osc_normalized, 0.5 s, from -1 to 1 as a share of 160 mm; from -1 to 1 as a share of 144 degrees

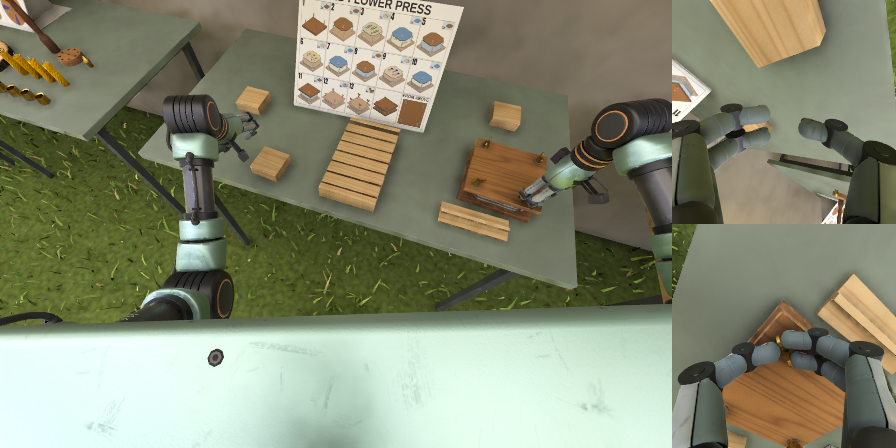R 436 -487 64, 0 0 -100, -31 95 0, 4, tips 0 -12 129, 12 6 129, -12 12 131. L 634 231 86, 58 -1 -82, -47 82 -34, 24, tips 0 22 129, 12 -20 131, -12 -20 130. Base. Camera 115 -4 613, 45 -1 -89, -3 -100 0

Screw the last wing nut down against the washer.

[0.003, 0.001, 0.001, -0.002, -0.001, -0.417, 1.00, 0.000, 0.026, -0.017, 0.000, -0.021, -0.011, 0.000, -0.026, -0.012, 0.000, 0.000, 0.000, 0.000, 0.000, 0.000, 0.61, 0.000, 0.000, 0.000, 0.000, 0.000, 0.000, 0.000, 0.000, 0.000, 0.000, 0.000, 0.000]
